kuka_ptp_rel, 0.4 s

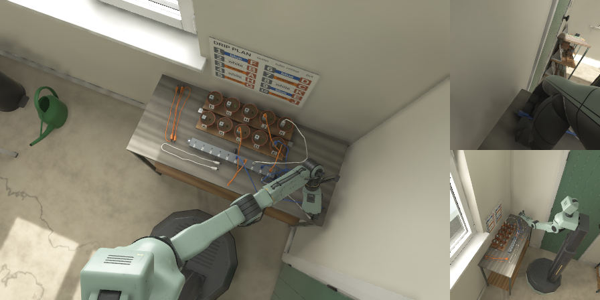R joints 36 45 37 -40 -97 144, 494 -501 -3, 5 -37 -93, -99 -13 0, 2, tips 23 39 128, 25 68 131, 8 52 90, -13 48 80. Torso joints 594. Base. Camera 231 -148 1519, 22 10 -97, 38 -92 0

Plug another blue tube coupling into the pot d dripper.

PTP_REL {A1 0.02, A2 -0.35, A3 1.05, A4 -0.04, A5 -0.50, A6 -0.44}
GRIP(0.0)
SET_thumb({thumb_x 1.9, thumb_y 8.2, thumb_z -4.2})
SET_index({index_x 1.9, index_y -7.2, index_z -4.7})
SET_middle({middle_x 0.0, middle_y 0.0, middle_z -3.3})
SET_ring({ring_x 0.0, ring_y 0.3, ring_z -3.5})
